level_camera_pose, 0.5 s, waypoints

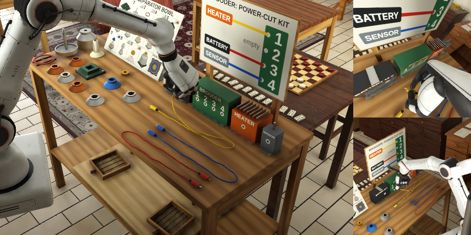R 2 856 1336, -27 90 33, 90 36 -25, 0, tips 24 50 156, 26 77 158, 9 64 89, -14 61 79, -32 60 72. Base. Camera 951, 0 59 81, 100 0 0
R500714584473590533590536475000t500500500i500500500m500500500r500500500l500500500 B500500500

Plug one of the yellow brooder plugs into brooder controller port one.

R506726579512596526573509432000t504527484i505478486
